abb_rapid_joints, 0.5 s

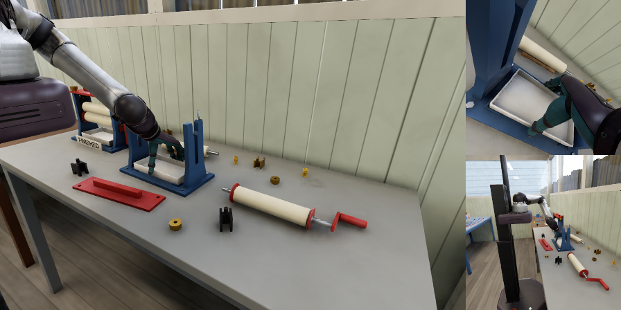R joints -54 93 -48 125 -17 -62 77, 427 16 37, 0 3 -100, 100 3 0, 96, tips 15 -10 124, 21 103 125, 4 101 125, -13 101 122, -28 97 106. Torso joints 827. Base. Camera -84 -565 397, 78 48 -40, 53 -85 2
MoveAbsJ [-54.4,92.6,-47.7,125.2,-17.5,-62.1,76.7], vmax, fine, tool0;
g_MoveTo 96.0;
Set_thumb [14.9,-10.0,123.7];
Set_index [20.8,103.1,125.1];
Set_middle [3.9,101.1,125.4];
Set_ring [-12.8,101.1,121.5];
Set_little [-27.9,96.8,105.9];
Set_torso [827.4];
Set_base [0.0,0.0,0.0];

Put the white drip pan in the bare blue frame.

MoveAbsJ [-54.3,92.5,-47.7,125.1,-17.5,-62.0,76.7], vmax, fine, tool0;
Set_thumb [14.9,-13.5,122.4];
Set_index [20.9,106.5,123.4];
Set_middle [3.8,104.8,125.3];
Set_ring [-12.6,103.8,121.6];
Set_little [-27.9,99.8,104.4];
Set_base [-0.1,0.0,0.0];
